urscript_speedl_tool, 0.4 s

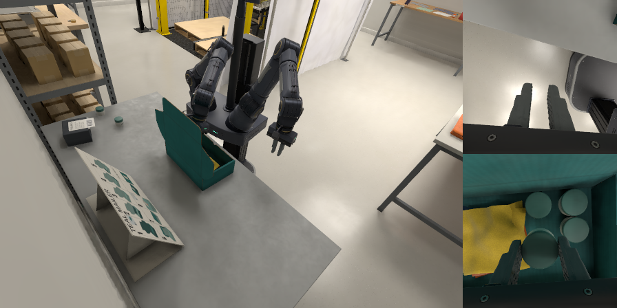R -104 771 866, -20 96 -17, -67 0 74, 41. L 267 704 770, 0 100 0, -79 0 61, 18. Base. Camera 885, 7 69 72, 99 -10 0

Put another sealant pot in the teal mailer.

speedl(in_tool([-0.005, 0.000, 0.023, 0.00, 0.00, 0.00]), a=5) # right
rq_move(166) # right
speedl(in_tool([0.000, 0.000, 0.000, 0.00, 0.00, 0.00]), a=5) # left
rq_move(214) # left
set_base([0.000, 0.000, 0.000])
